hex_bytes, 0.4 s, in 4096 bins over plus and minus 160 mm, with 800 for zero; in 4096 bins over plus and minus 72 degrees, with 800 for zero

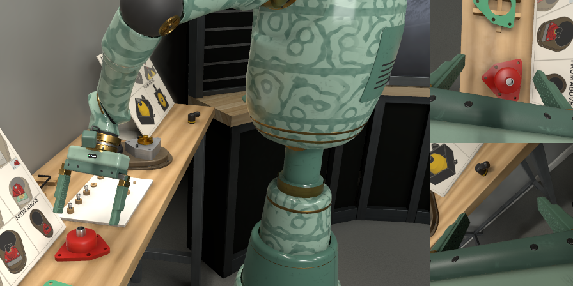R 151 469 1598, -77 62 15, 47 39 79, 110. L -226 465 795, -15 87 -48, -95 0 31, 110. Base. Camera 1422, 1 37 93, 100 -4 0

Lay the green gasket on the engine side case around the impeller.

800800800800800800000BA76FCA9A86580775F000800800800
